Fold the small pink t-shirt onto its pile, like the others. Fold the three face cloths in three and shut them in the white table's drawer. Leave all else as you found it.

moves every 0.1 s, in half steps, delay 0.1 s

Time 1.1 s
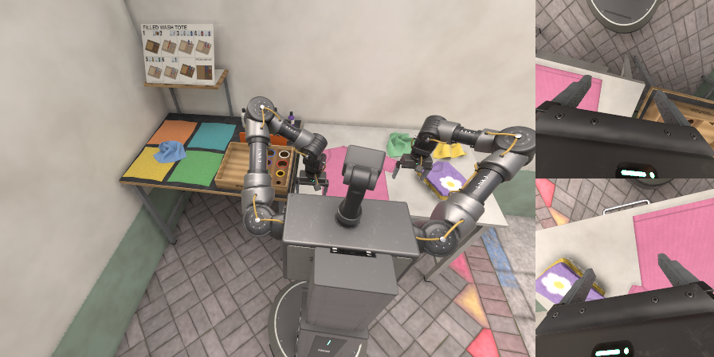C548 R647730449500600500401500515110e681643401 L536736436500600500401500515110e485635450

hold
B500500497
B501500488
B501500476
R503500498 B502500463
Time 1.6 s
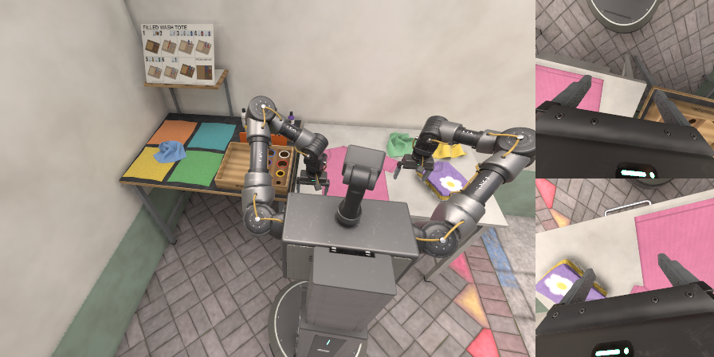C548 R650730446500600500402500518110e683643396 L539736437500600500402500518110e488635453

B503500452
L503500498 B504500443
R502500499 B504500435
B504500428
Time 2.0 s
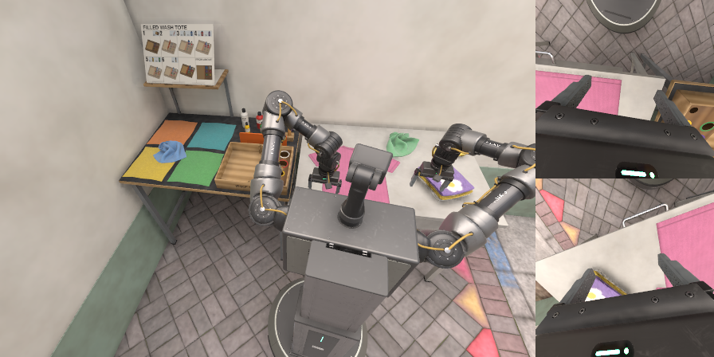C548 R667730429500600500406500534110e691643375 L556736438500600500406500534110e508635462

R501500497 L502498499 B504500424
B504500421
B505500421
B505500421
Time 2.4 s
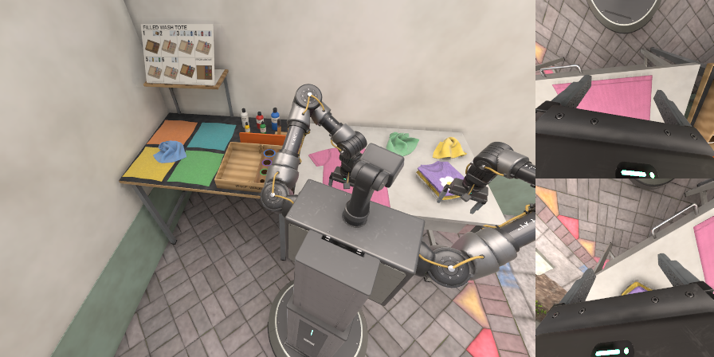C548 R684730400500600500416500554110e695643342 L578736434500600500416500554110e537635469

B505500423
B504500428
B504500435
B503500444
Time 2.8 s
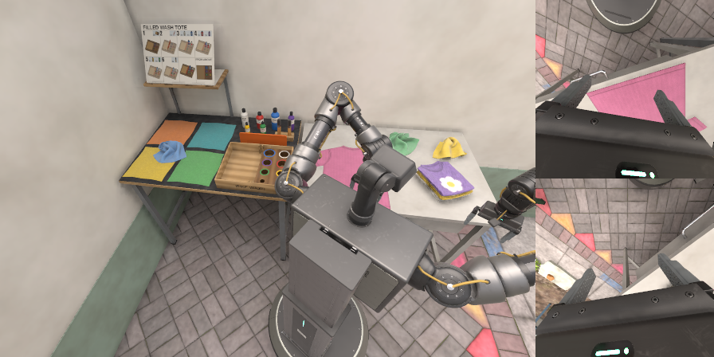C548 R694730371500600500429500571110e693643312 L598736427500600500429500571110e565635469

B503500453
B502500464
R499500503 L498500504 B502500475
R499500503 B501500489
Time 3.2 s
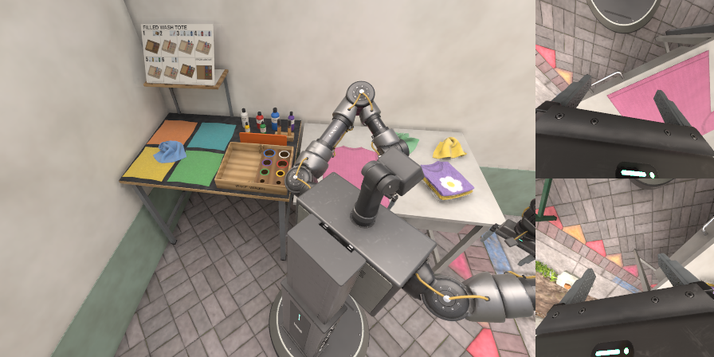C548 R697730355500600500438500578110e689643297 L608736422500600500438500578110e579635467

R499498505 L497500502 B506500497
B518500501
B533500500
R508506505 B546500499
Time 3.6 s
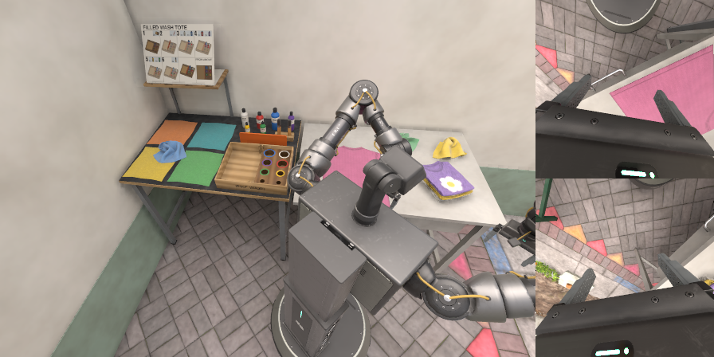C548 R702729359501600500438500579110e694643301 L612735426501600500438500579110e585635472

B554500498
B557500499
B555500499
B546500500
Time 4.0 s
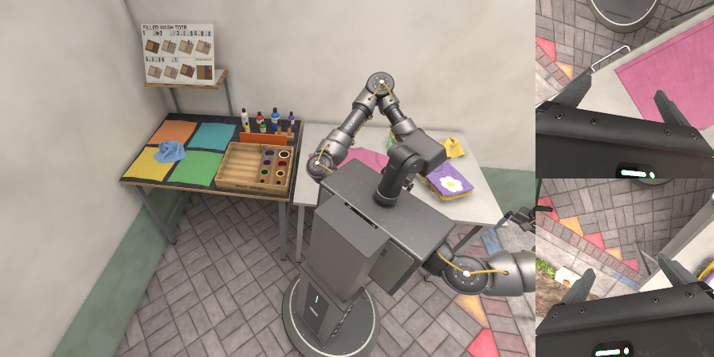C548 R721730373500600500438500579110e712643315 L632736440500600500438500579110e603635486

B533500499
B517500500
B505500503
B500500513
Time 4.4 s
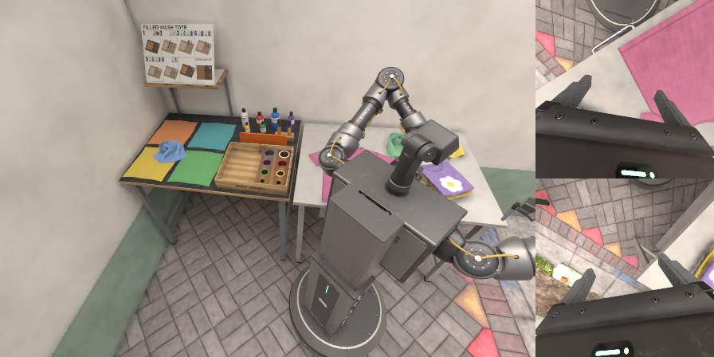C548 R728730379500600500438500579110e720643321 L639736446500600500438500579110e611635492

B501500524
R501502506 L500502504 B502500536
B502500545
B502500554
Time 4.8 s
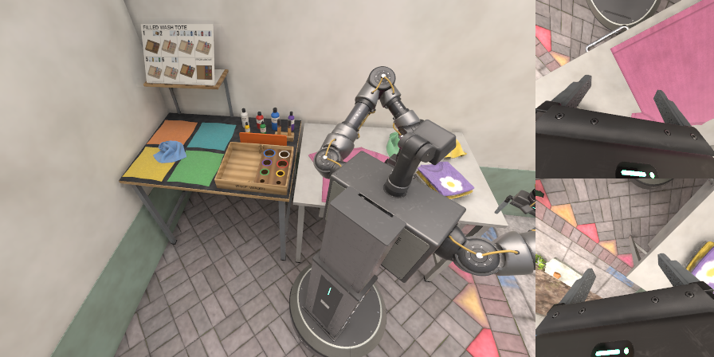C548 R727730393500600500431500573110e724643334 L632736452500600500431500573110e599635494

R496496500 B503500562
B503500569
L499500503 B503500574
B504500579
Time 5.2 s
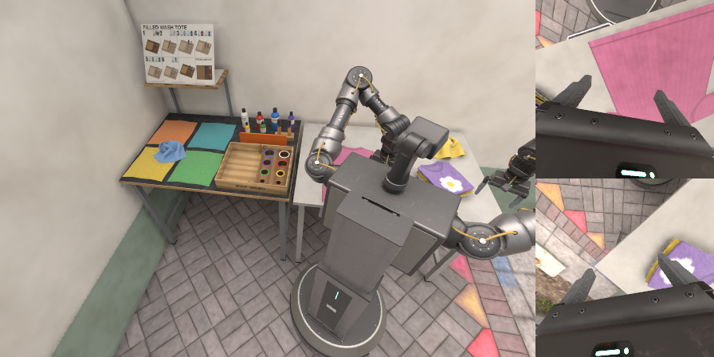C548 R720730423500600500418500558110e729643365 L615736461500600500418500558110e575635497

L498500501 B505500582
B504500581
B504500581
B504500579
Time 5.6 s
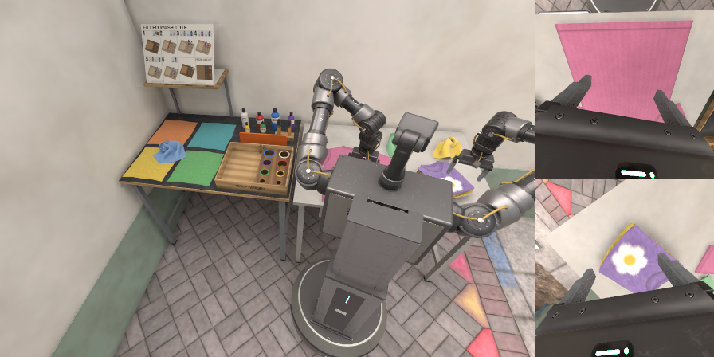C548 R705730456500600500407500537110e727643402 L594736468500600500407500537110e546635494

B504500576
B503500570
B503500565
B503500556
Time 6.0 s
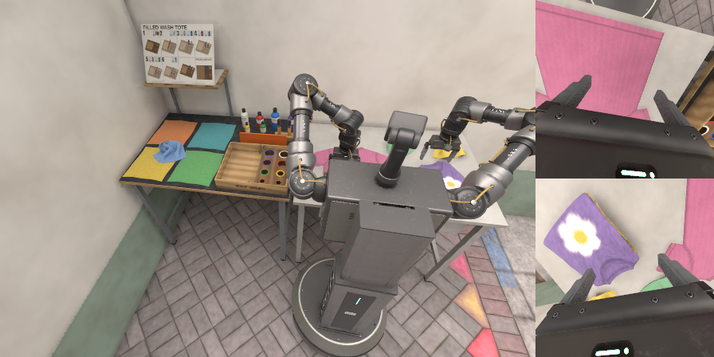C548 R685730482500600500401500516110e718643433 L574736470500600500401500516110e522635485

B503500546
B502500536
R503500498 B501500526
L502500499 B501500515
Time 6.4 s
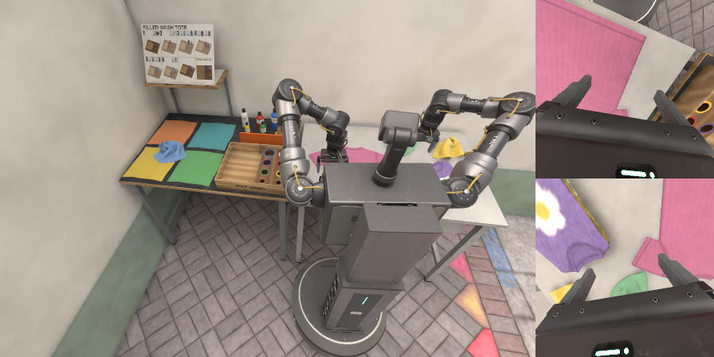C548 R672730493500600500400500505110e711643449 L563736470500600500400500505110e510635478

R502500496 L503498498
hold
R502500499
L500500500
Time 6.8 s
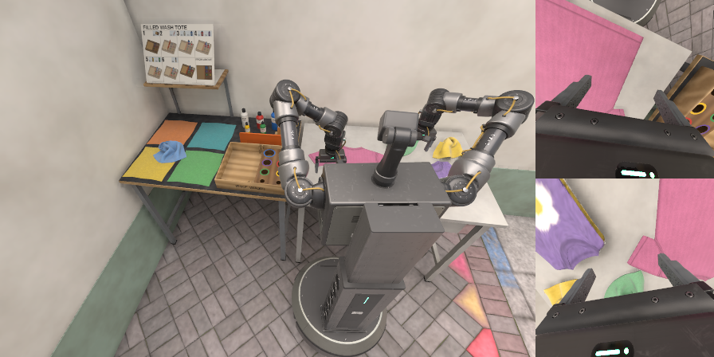C548 R671730494500600500400500504110e710643450 L562736470500600500400500504110e509635478

hold
hold
hold
R495500496500494500500 L499500505500494500500
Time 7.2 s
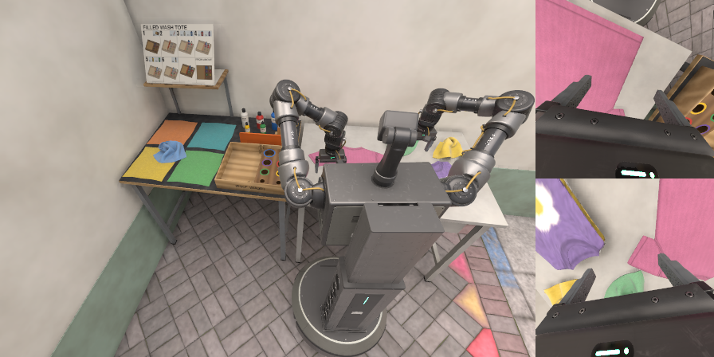C548 R671730494500600500400500504110e710643450 L562736470500600500400500504110e509635478

R487500489500486500496 L497500511500484500496
R473500481500474500500 L492500519500470500500
R459500474500464500492 L489500528500458500491
R447502466500452500500 L486502539500446500500
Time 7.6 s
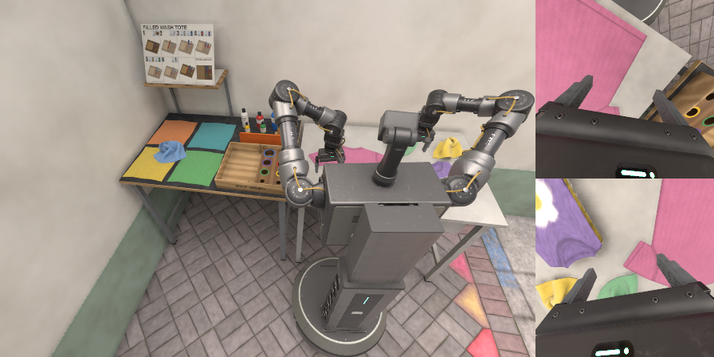C548 R666730491500600500401500487101e709642451 L561736473500600500401500485101e507636478

R440502461500444500495 L486502546500434500495
R432502457500436500500e471482517 L484502551500426500500
R426502451500430500494e461480521 L482502555500420500494
R418502449498426501500e454482528 L481502558500416500500
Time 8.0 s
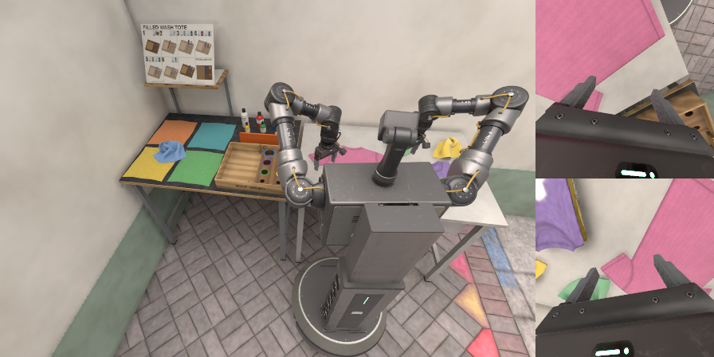C548 R652731481500600501417501445090e703639454 L558736484500600499422500437090e502639479

R416504450498424501494e445484533 L481502558503412501494
R415504451498424501500e435484536 L482502560503410501500
R412504450500422500495e427484537 L484504559501410502495
R415504455500426500500e422488537 L486504555500414500500
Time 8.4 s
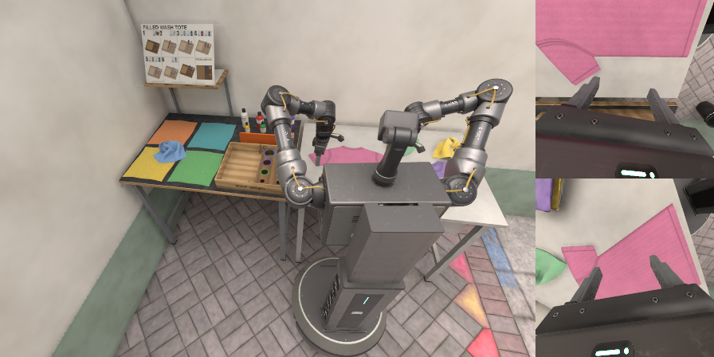C548 R635731471500600500458501409079e690636462 L554737496500600500475500403079e500643480

R414504458498426501496e417490536 L487502552500416500496
R419504467498434501500e418492530 L489502548502424499500
R424506471498440501497 L491504543503430501497
R426510477500444500500 L495508538501436502500
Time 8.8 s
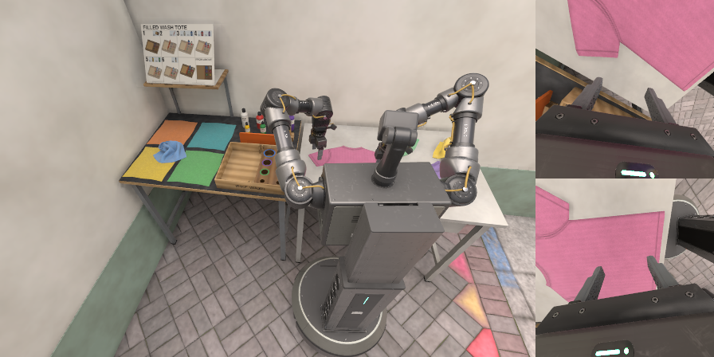C548 R618732463500600500506500400072e672634468 L552737506500600500532500405072e499647482

R426514481501446502496 L497512534501438502496
R421522484499444503500 L497518534500436500500
R415530486498444501497 L497522534502436499497
R410536486500442500500e395524519 L497528534503436501500e511526510
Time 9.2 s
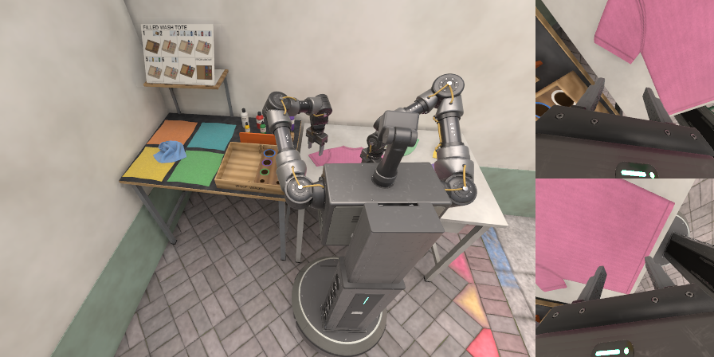C548 R602737460500600500545500411065e654637474 L551741514500600499571500429065e501652484

R407540485500442500497e392528514 L496534533501434502497e513530511
R411542488501444502500e398534509 L498536532500436500500e512534509
R412546490501444502497e403540505 L500538531500436500497
R415546490501446502500e406538498 L500538531502440499500
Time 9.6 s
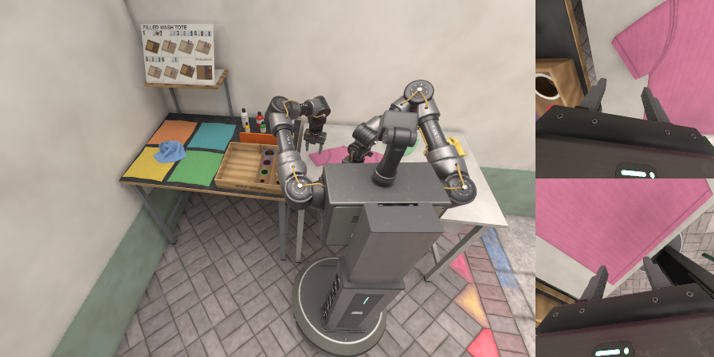C548 R583746457500600500577500437059e632644476 L550748521500600499595500469059e504659486

R416546492500450500500 L498538527503444501500
R421544493500454500500 L498536524501448502500
R433540493501460502496 L499532522500454500497
R443534494501466502500 L500528519500462500500
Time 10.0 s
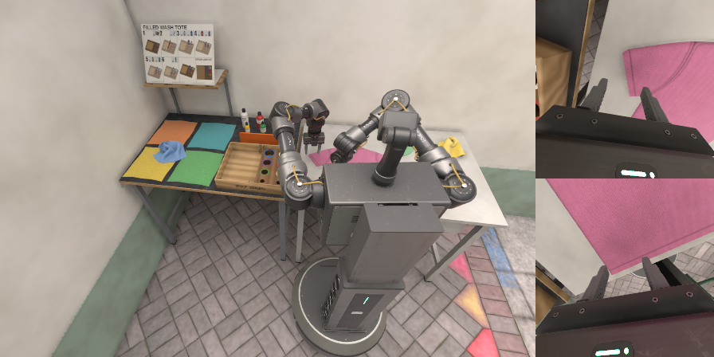C548 R566755455501600500594499466055e614652474 L550756526500600499600500507056e507667488

R453528495501472502500 L500524516502468499500
R466520497501480502500 L502518511502478499500
R478514499501488502500 L500512504500486500500
R490506499 L501504502501494502500
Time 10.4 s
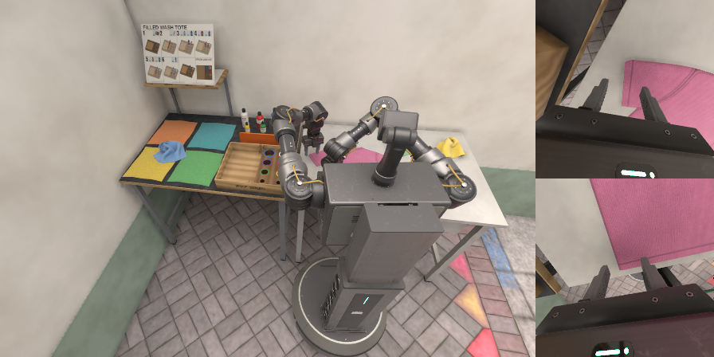C548 R558760455500600500598500481055e607656472 L550760528500600500597500524056e508671489

hold
R502500499500500500500
hold
L501500502500500500497
R502504499 L504504502500498500497
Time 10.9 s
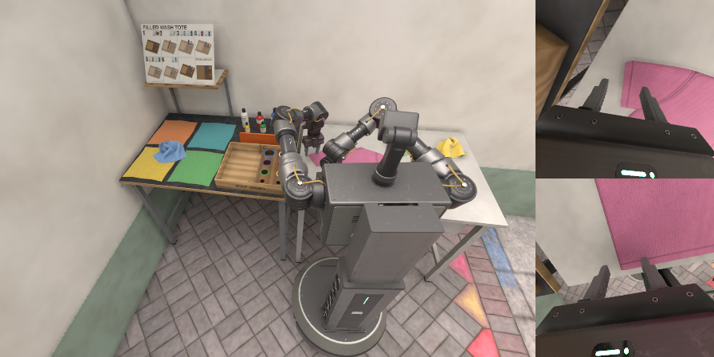C548 R558760455500600500598500482055e607656472 L550760528500600500597500525056e508671489

R502510496500500500497 L507510503500494500500
R503518493e499524505 L509518504500492500500
R503524493500498500497e501532509 L512524504500490500500
R504526495e500532507 L512526504500490500500
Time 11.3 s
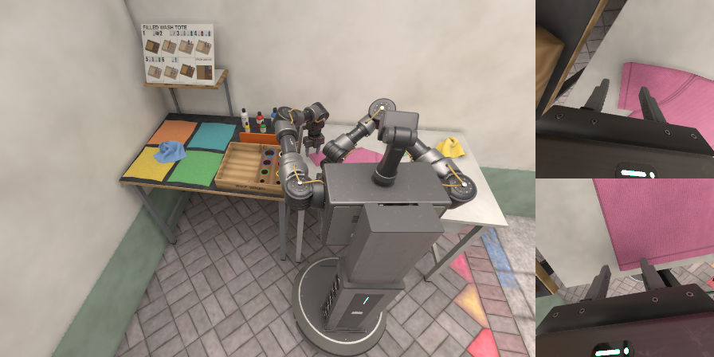C548 R559763454500600500598500482051e607660473 L551763529500600500596500529053e511674489

R505524497e502530508 L511522503500492500500
R501518497e501526506 L505520501500496500497
R499514498e500522504 L500516500500500500497
R500514500e499518503 L500514500500500500497
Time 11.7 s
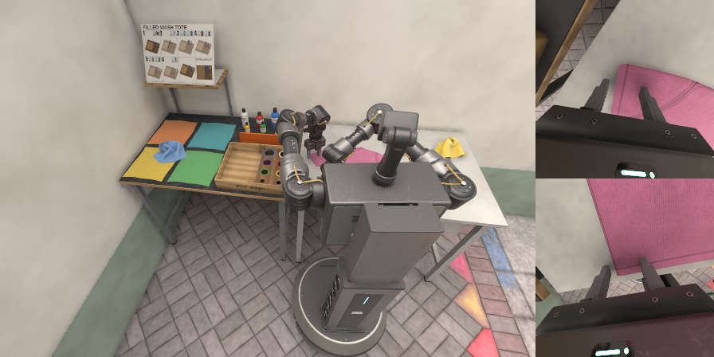C548 R559767453500600500598500483051e607666474 L553767530500600500594500534053e513677490

R500514500e499516503 L499512498
R500510500e502512503 L500510500
R500508500 L500508500
L500508500
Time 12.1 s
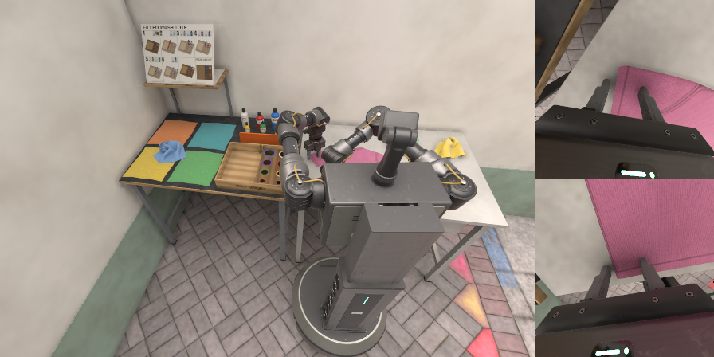C548 R559769453500600500598500483051e607668474 L553769530500600500594500534050e513678490

hold
hold
R502506499499500503495 L500506500500500500496
R503504501499500503489 L502506499500500500490
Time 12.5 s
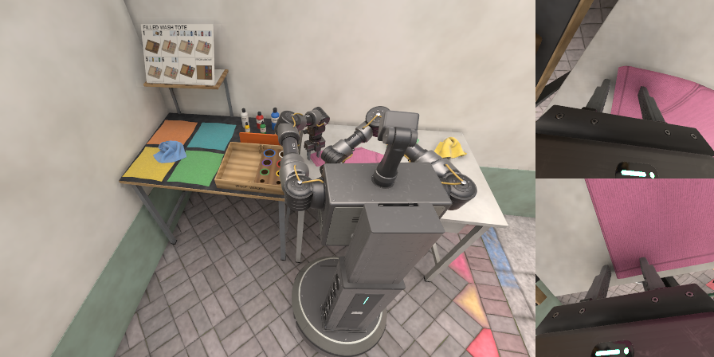C548 R559769453501600500598499483051e607668474 L553769530500600500594500534050e512678490

R504504500 L505504501
R504504500500500500494 L505504501498502501486
R506504499 L504504502
R506504499501500502494 L505504501499500503495
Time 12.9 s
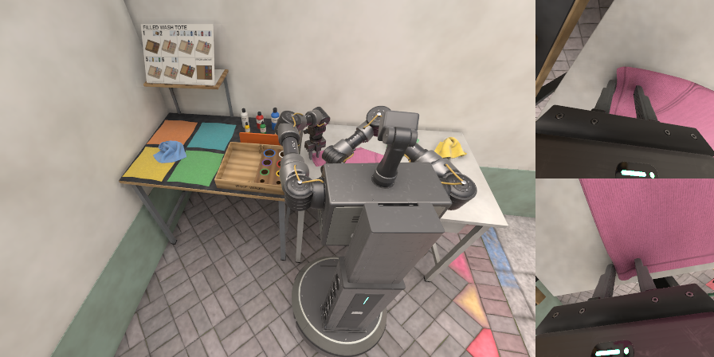C548 R560769453501600500598499483034e607668475 L554769530501600500594499533033e513678490

R509504499 L508504502
R509504499498500501494 L508504502498500501494
R509504499 L507506503
R507504500500500500494 L507504503500500500494
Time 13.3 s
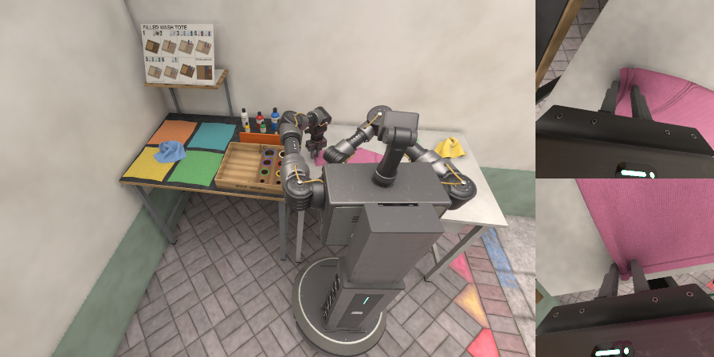C548 R562769453500600500598500483022e609668475 L556769530500600500594500533022e516678490

R509504499 L507504503
R509504499500500500494 L507506503500500500494
R509504499 L508506502
R509504499500500500497 L508504502500500500497
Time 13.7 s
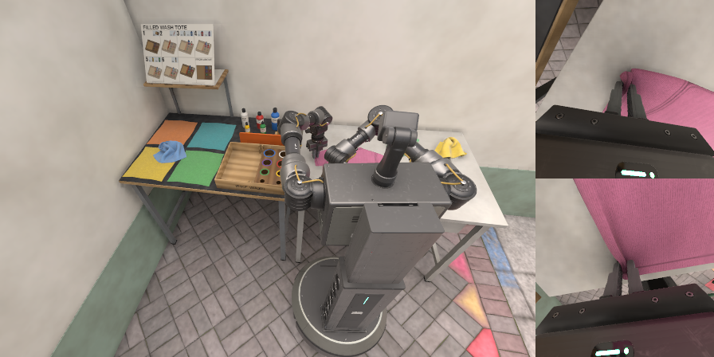C548 R563769452500600500599500483010e610668476 L557769531500600500594500534010e517678490

R509504499 L508504502
R509504499500500500497 L507506503500500500497
hold
R504504500500500500504 L501504502498500501503
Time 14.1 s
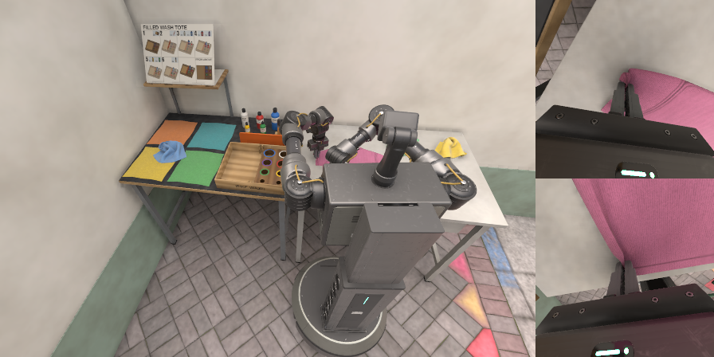C548 R564769452500600500599500483003e611667476 L558769531500600500594500534004e519678490

hold
R503504501500500500495
hold
hold
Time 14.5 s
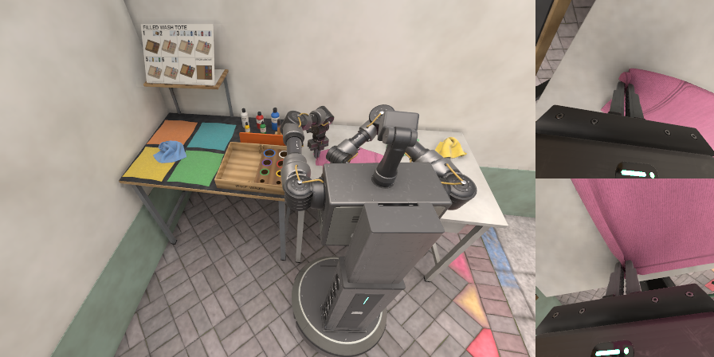C548 R564769452500600500599500483005e611667476 L558769531500600500594500534005e519678490

hold
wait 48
R500500500 L502498499
R502494499 L502488499
R502490499499500503500 L506476499500504500500
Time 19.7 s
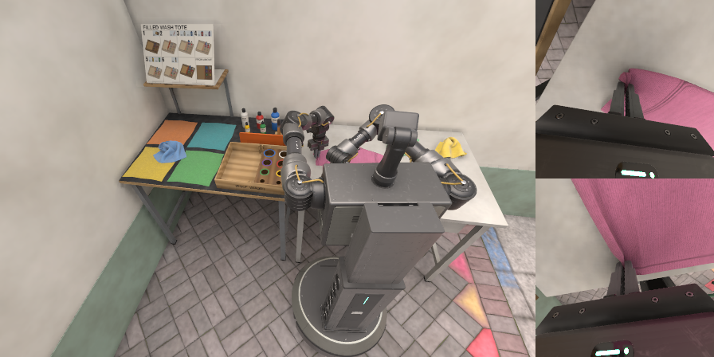C548 R565769452500600500599500483003e611667476 L558768531500600499594500534005e519678490

R503488498501500506500 L512464497500508500500
R506486499502500511500 L520456495500514500500
R508486498501500513500 L525452495501516502500e516456495
R507488500502502515500 L531454493500520500500e524450493
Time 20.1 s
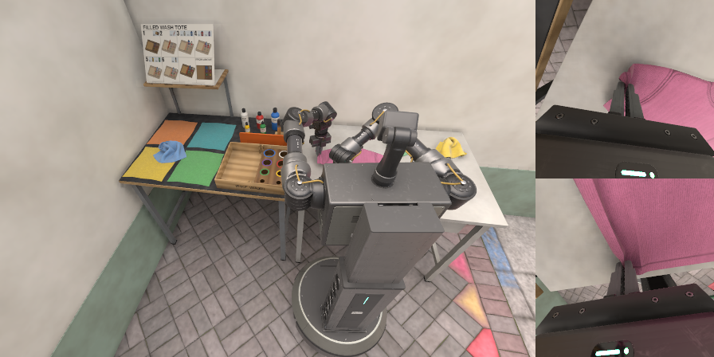C548 R566766452494600501598506483003e616666478 L562760531500600500597500525005e521671489

R508490498503500517500 L534458494500520500500
R511492498504500519500 L537464492500522500500
R512492497502500520500 L543468490500524500500
R512492497502500520500 L554472489500526500500
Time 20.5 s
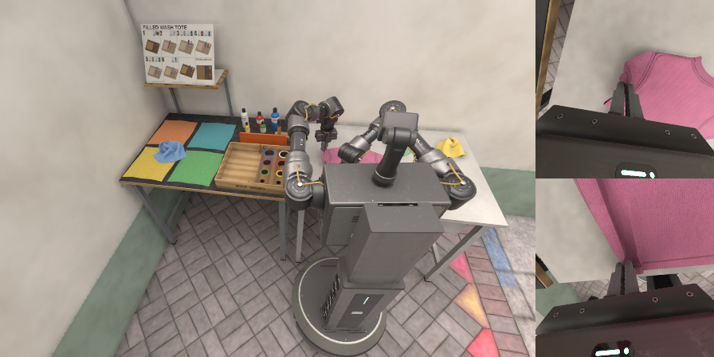C548 R568764452481598503597519483003e624666481 L570752529500600500600500509005e528664488

R514492496503500521500 L559474490500526500500
R514494496503500521500 L558478488500526500500
R515496498504500519500 L552480490500524500500
R511498498502500515500 L540484493500518500500
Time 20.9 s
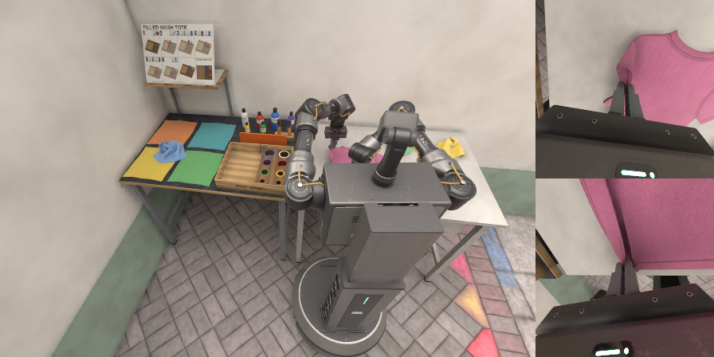C548 R571762451467594506593533483003e635669483 L582747527500600500600500491005e538661486

R506498499501500509500 L526490494500512500500
R502498499500500504500 L514496496
hold
hold
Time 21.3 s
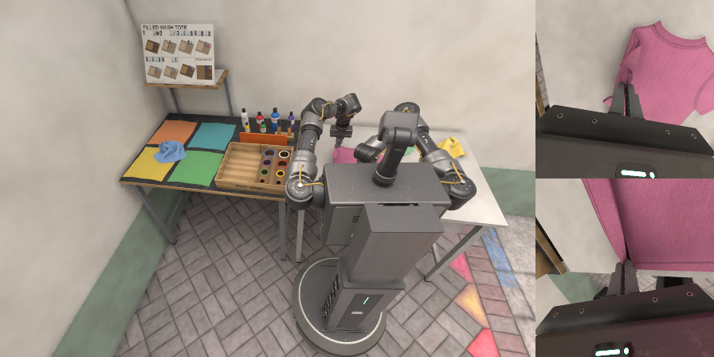C548 R571762451463593506591537484003e639671484 L585746526500600500599500486005e542660484

hold
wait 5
L500500500500502500500
L497500499
R497500499 L496500500500500500500 B500500497
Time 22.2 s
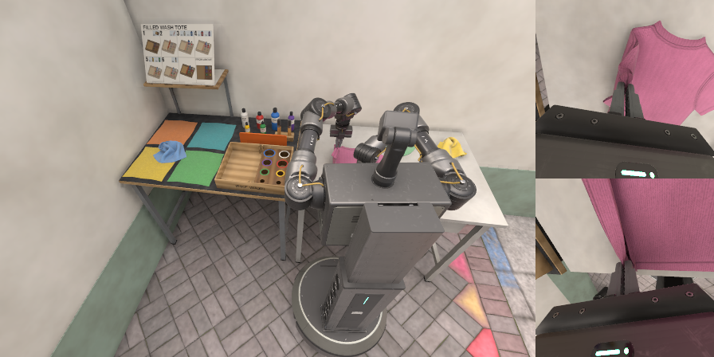C548 R571762451463593506591537484003e639671484 L585746526500600500599500485005e542660485

L493500500500498500500 B500500494
R496500500500498500500 L491500501 B500500491
R495500499 L488500500500498500500 B500500488
R492500498501496502500 L484498500500496500500 B500500485
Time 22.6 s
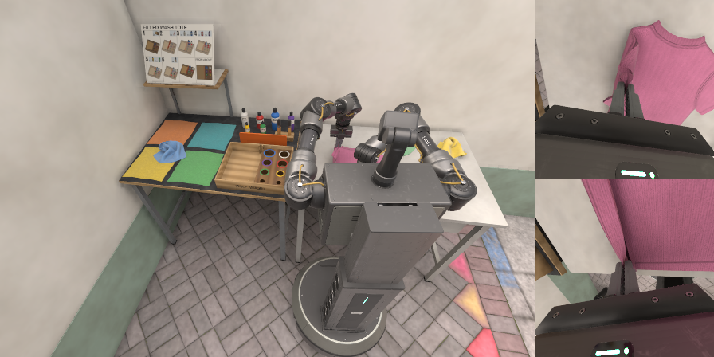C548 R572762451464593506591537483003e641671482 L586746526500600500599500484005e542660486

R489500497501496502500 L479498501500496500500 B500500483
R486500499500494500500 L474500499500496500500 B500500482
R483500499500494500500 L468500501500494500500 B500500480
R480500498500494500500e486496499 L462500502500492500500 B500500478
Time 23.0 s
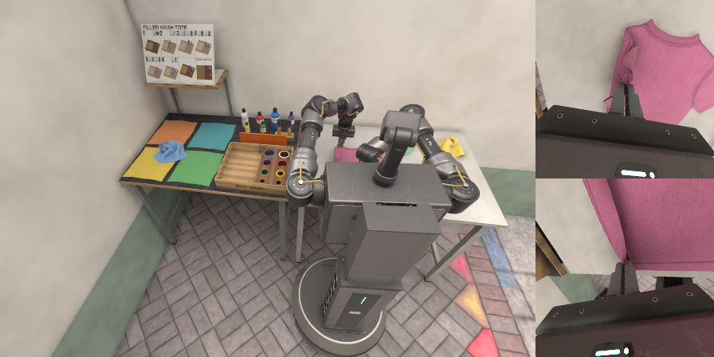C548 R573762451464593507591537482003e644672479 L589746526500600500598500482005e542660490

R480500498500492500500 L462500502500492500500 B500500477
R480500498500492500500 L459500501500492500500 B500500476
R477500497501492502500 L454500502500492500500 B500500476
R476498495501492502500 L453498500500492500500 B500500476
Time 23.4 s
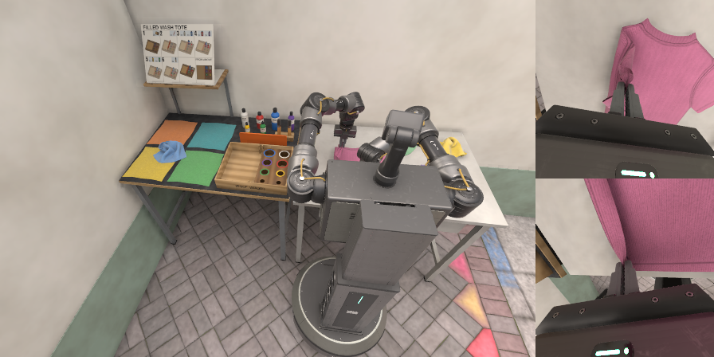C548 R574762451464593508591537480003e648672474 L591746526500600500598500481005e541659494

R475498497498490501500 L452498501500492500500 B500500477
R475500497500490500500 L452500501498490501500 B500500478
R476500498500492500500 L453500503498490501500 B500500480
R477500497500492500500 L455500503500492500500 B500500481
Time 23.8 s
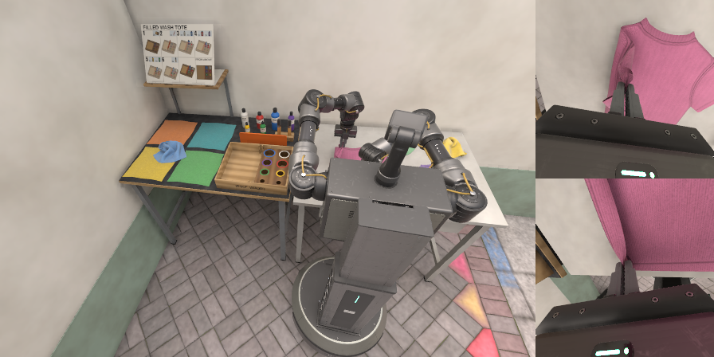C548 R574762451464593508591537480003e650672470 L591746526500600500598500482005e539658499

R479500496500492500500 L457500502500492500500 B500500482
R482500497501492502500 L461500500500492500500e463492504 B500500485
R482498497501494502500 L463498501500494500500 B500500488
R483498499500494500500 L468498501500494500500 B500500490
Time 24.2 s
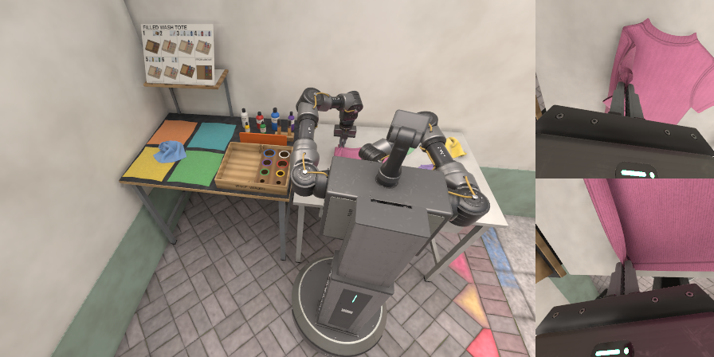C548 R574762451463593507591537481003e651673467 L590746526500600500598500483005e536657502

R486500499500494500500 L472500500 B500500492
R490500499 L479500501500496500500
R492500498 L484500500
R493500500500498500500 L488500500500498500500
